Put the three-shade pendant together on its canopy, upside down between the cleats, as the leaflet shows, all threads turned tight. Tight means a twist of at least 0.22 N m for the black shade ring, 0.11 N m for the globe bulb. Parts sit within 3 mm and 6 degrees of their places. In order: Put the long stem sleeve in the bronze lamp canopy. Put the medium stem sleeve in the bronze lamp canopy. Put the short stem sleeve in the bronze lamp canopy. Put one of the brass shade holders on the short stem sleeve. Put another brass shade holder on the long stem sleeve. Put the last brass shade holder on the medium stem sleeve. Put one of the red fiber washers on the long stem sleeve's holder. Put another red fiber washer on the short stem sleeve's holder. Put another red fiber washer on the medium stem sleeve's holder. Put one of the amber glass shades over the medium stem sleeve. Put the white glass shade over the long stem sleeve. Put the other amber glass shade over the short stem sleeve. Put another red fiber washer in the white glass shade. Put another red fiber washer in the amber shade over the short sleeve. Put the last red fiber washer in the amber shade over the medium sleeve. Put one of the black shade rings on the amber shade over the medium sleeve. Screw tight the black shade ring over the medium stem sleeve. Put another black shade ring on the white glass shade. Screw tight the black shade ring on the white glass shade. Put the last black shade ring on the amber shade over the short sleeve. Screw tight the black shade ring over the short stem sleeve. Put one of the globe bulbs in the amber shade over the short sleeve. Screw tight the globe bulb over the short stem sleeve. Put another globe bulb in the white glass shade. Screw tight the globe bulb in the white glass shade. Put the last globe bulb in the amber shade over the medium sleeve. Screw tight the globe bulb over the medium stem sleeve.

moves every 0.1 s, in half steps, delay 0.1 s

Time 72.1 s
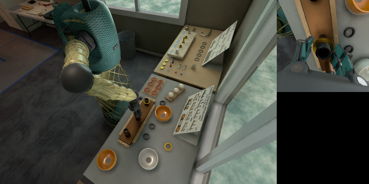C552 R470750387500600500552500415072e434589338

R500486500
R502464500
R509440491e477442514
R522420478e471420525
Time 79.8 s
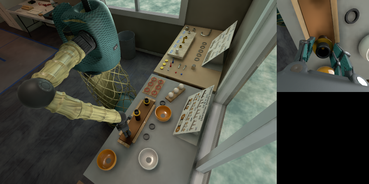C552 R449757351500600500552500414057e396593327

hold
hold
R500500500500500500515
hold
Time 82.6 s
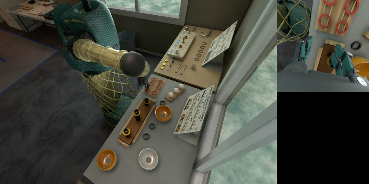C552 R488752454500600499586500448066e483604370

R530566585e560580568
R519560554502498498500e534572540
R510546525e516552520
R503526510e506528505
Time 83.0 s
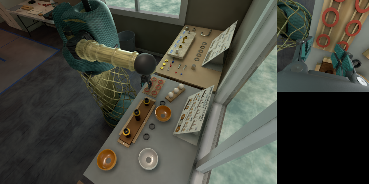C552 R493765469500600500587500451066e497620385

hold
hold
R500500500
hold
hold
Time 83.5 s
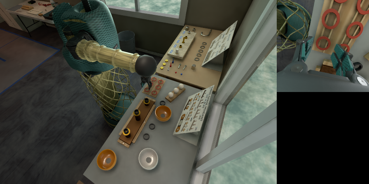C552 R494767469500600500587500452066e497623386

hold
R500500498
hold
hold
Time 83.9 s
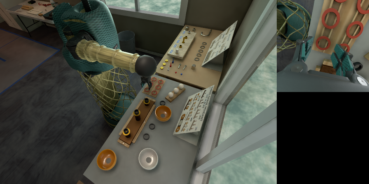C552 R494767469500600500587500451066e497623385

hold
R500516500
R500532500
R498542498500500502500
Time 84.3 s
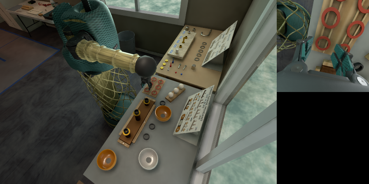C552 R494770469500600500587500451066e497624385

R498542498
R500536500
R500524502
R500512500
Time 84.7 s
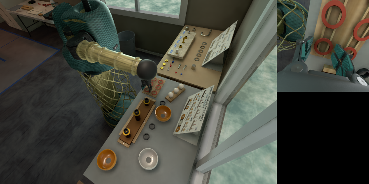C552 R493778469499600500587501451066e498631387

R500504500500500500482
Re496508496
hold
hold
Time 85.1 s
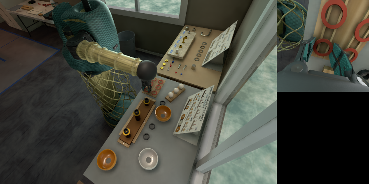C552 R494779468499600500587501451055e498633387

hold
hold
R500500500500500500490
R500496500
R498472496
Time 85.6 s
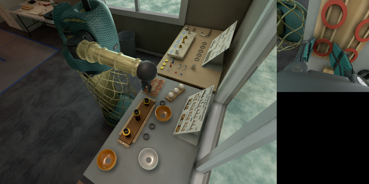C552 R494779469499600500587501451054e498633386

R495446485
R490420463
R480404438e455398445
R474404415e435396429
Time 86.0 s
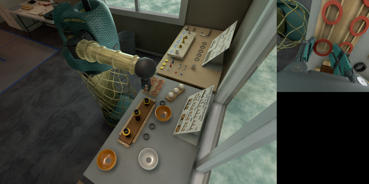C552 R493768465500600500587500451054e496623383

R472414401e423396426
R471422391e411398427
R469428388e402404432
R467432386498500502500e394406435
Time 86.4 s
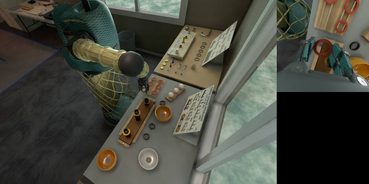C552 R487749445500600501587500451054e479600366

R468436382
R468442380
R466446378
R466458376498500500500e381432462
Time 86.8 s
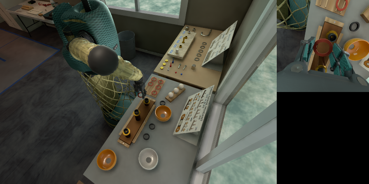C552 R480736420500600501587500452054e455581353

R466472376e389452467
R467502384e415480469
R474528401e448508475
R484542436e480528478
